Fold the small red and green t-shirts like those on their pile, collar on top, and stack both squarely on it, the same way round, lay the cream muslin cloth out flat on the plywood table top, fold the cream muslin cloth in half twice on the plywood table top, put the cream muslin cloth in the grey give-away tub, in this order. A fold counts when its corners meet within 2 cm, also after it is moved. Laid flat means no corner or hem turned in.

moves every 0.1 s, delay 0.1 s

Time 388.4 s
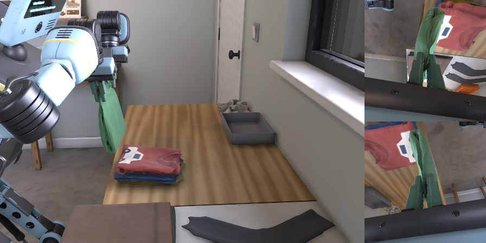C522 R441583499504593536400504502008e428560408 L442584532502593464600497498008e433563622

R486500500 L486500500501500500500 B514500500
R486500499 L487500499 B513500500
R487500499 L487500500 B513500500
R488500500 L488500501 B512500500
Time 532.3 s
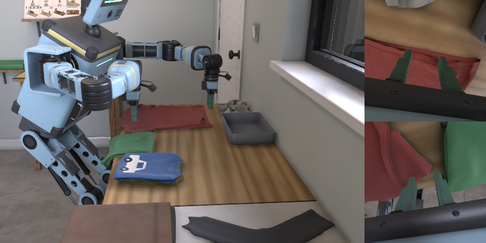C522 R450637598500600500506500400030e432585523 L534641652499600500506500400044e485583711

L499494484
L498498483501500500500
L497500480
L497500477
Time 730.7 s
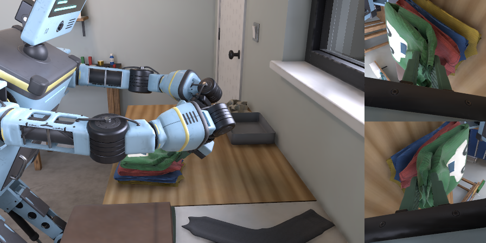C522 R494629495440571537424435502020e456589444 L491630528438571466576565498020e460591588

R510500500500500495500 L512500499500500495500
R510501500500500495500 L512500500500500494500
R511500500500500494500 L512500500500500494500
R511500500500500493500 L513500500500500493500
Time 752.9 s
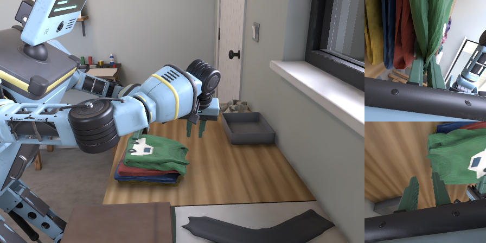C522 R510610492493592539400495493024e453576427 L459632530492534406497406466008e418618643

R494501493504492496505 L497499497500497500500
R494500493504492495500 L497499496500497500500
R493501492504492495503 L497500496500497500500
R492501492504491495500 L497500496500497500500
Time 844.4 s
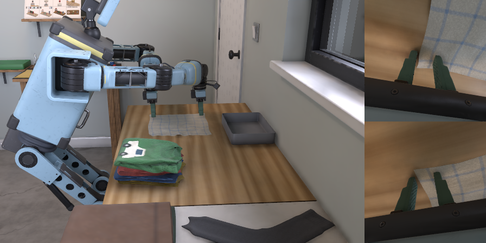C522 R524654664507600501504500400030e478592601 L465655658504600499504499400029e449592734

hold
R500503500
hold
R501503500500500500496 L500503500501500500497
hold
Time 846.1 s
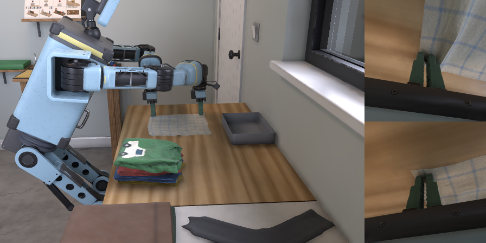C522 R524654662507600501505501400000e479592597 L465655656504600499504499400002e450592731

R501503497 L501503499
hold
R501504498 L500502499
hold
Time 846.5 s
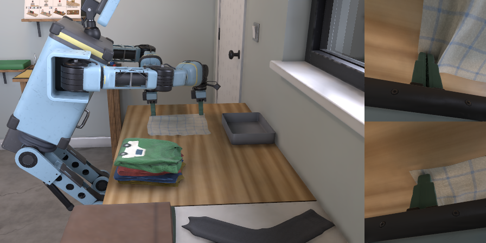C522 R525654662506600501505501400000e479592597 L465655655504600500504500400002e451592731

L500503500
hold
R501503499
hold
hold
hold
R501504499
hold
hold
R501503499
hold
hold
hold
R501504499
hold
hold
R501503499
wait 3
R501504499
hold
hold
R501503499
hold
hold
R501504499
hold
hold
R501503499
hold
hold
R501504499
hold
hold
R501503499
hold
hold
R501504499
hold
hold
R501503499
hold
hold
R501504499
hold
hold
R501503499
hold
hold
R501504499
hold
hold
R500501499498501500500
R500498499496501500508
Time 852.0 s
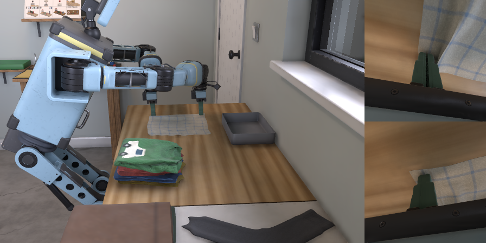C522 R524654661506600500504500400000e479592597 L465655655504600500504500400002e451592731

R500497500
R500497502498500500515
R500499503
R500499505500500500508
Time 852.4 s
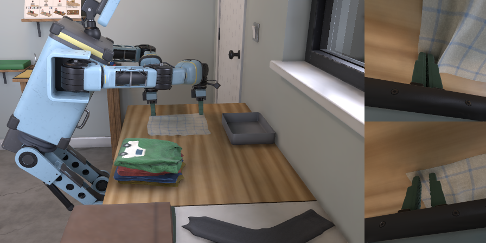C522 R524653662506600497504496400015e478591601 L465655655504600500504500400002e451592731

R500500504500500500500
R500500504500500500507
R500500503
R500500502
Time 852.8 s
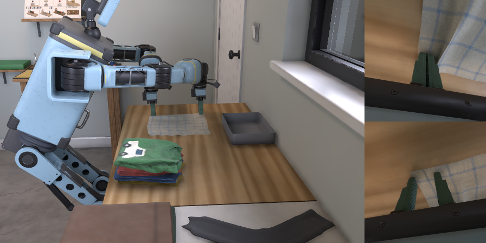C522 R524653664506600497504496400030e476590603 L465655655504600500504500400002e451592731

R500502501
R500504501
hold
hold
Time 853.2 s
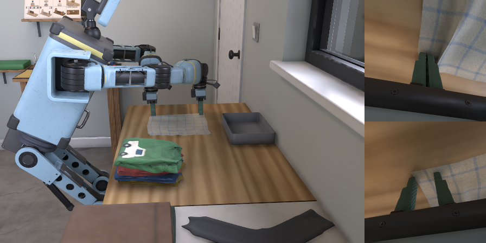C522 R524654664506600497504497400030e476591604 L465655655504600500504500400002e451592731

hold
R500499501
R499499502
R498500502
R498502501
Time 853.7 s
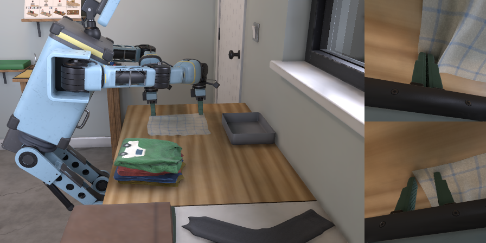C522 R524653665506600497504497400030e476591604 L465655655504600500504500400002e451592731

hold
hold
hold
R501501500
R501503500
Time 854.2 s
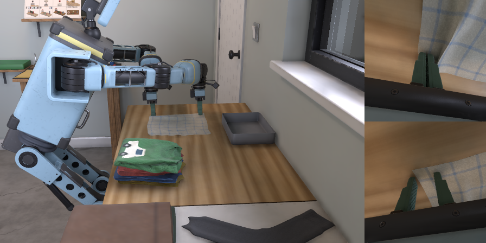C522 R524654665506600497504497400030e476591604 L465655655504600500504500400002e451592731

R500504500
R500504500
R500505500
hold
R500504500
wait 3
R500504499500500500496
hold
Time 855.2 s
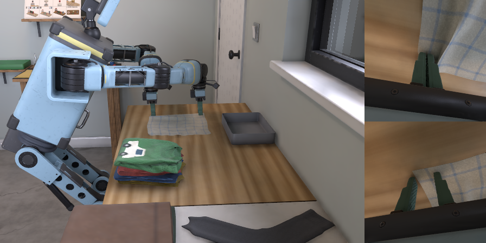C522 R524654665506600497504497400030e476591604 L465655655504600500504500400002e451592731

R500504498499500500495
R500504497
R500504497500500500496
hold
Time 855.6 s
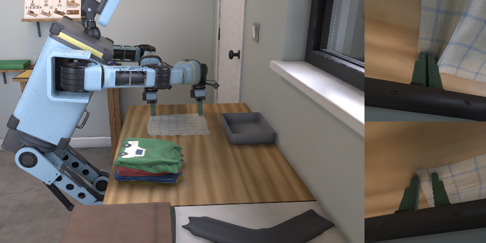C522 R524654664506600497504496400019e476591603 L465655655504600500504500400002e451592731

R501504497500500500496
R501504497
R501504497500500500496
R501504496
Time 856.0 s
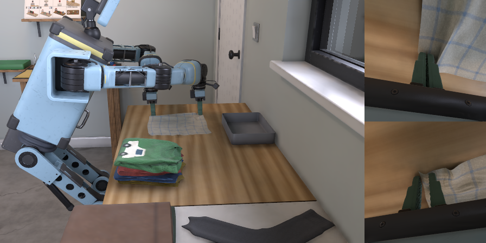C522 R524654663506600497504496400011e477591602 L465655655504600500504500400002e451592731

R501504497500500500497
R501504497
R501504497500500500497
hold
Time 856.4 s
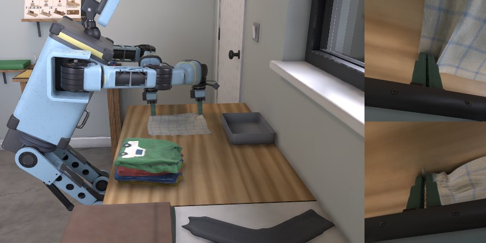C522 R524654662506600497504497400002e478591600 L465655655504600500504500400002e451592731

R501504498
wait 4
R501505498
hold
hold
R501500498 L501498500
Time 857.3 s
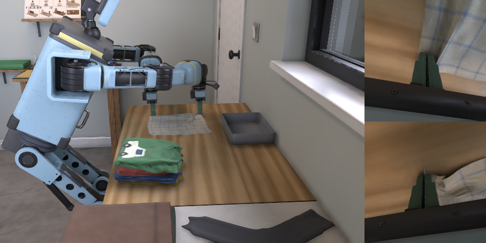C522 R524654662506600497504497400002e478591600 L465655655504600500504500400002e451592731

R502496498500500500500 L501494500500500501500
R503491498501500500500 L502490500
R502488498502499499500 L502488500
R502486497502499499500 L501487499
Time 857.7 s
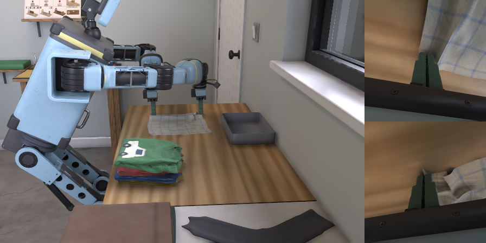C522 R524651661507600498504498400002e479590597 L465651655503600500505500400002e451590731

R503486496502500500500 L502486498501500500500
R504485496503500500500 L503485497
R504485494503500499500 L503485496502500500500
R504485493504500499500 L503485494
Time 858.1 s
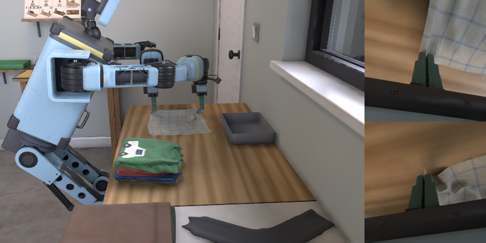C522 R526644659507600502505502400002e482587592 L467645654504600501505501400002e452586729

R504486492504500500500 L503485492502500499500
R505487491503500500500 L503487492
R504488491502500500500 L504488491502500500500
R504488491503500500500 L504488491
